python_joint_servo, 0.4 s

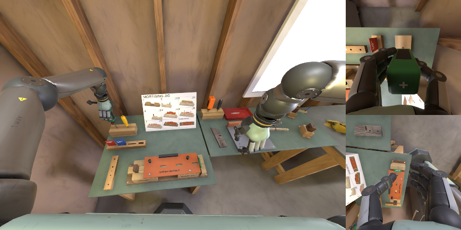R joints 135 60 -125 137 -78 18 -35, 380 -286 1211, 0 -1 -100, -96 -29 0, 30, tips 0 -25 145, 23 23 146, 0 23 146, -23 23 146. L joints 96 30 -128 47 -70 20 -69, 662 441 1065, -1 14 -99, 100 3 0, 36, tips 0 27 145, 23 -23 147, 0 -26 147, -23 -24 147. Torso joints 924. Base. Camera 136 1 1650, 68 1 -74, 1 -100 0
right.servo_j([2.358, 1.042, -2.190, 2.389, -1.366, 0.307, -0.611])
right.gripper.move(0.030)
right.move_thumb(0.000, -0.025, 0.145)
right.move_index(0.023, 0.023, 0.146)
right.move_middle(0.000, 0.023, 0.146)
right.move_ring(-0.023, 0.023, 0.146)
left.servo_j([1.678, 0.529, -2.241, 0.823, -1.213, 0.345, -1.196])
left.gripper.move(0.036)
left.move_thumb(0.000, 0.027, 0.145)
left.move_index(0.023, -0.023, 0.147)
left.move_middle(0.000, -0.026, 0.147)
left.move_ring(-0.023, -0.024, 0.147)
torso.move(0.924)
base.move(0.000, 0.000, 0.000)

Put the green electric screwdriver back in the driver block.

right.servo_j([2.351, 1.044, -2.194, 2.392, -1.361, 0.297, -0.609])
left.servo_j([1.569, 0.512, -2.166, 0.738, -1.191, 0.293, -1.234])
left.gripper.move(0.021)
left.move_thumb(0.000, -0.001, 0.134)
left.move_index(0.023, -0.008, 0.142)
left.move_middle(0.000, -0.008, 0.141)
left.move_ring(-0.023, -0.009, 0.142)
torso.move(0.926)
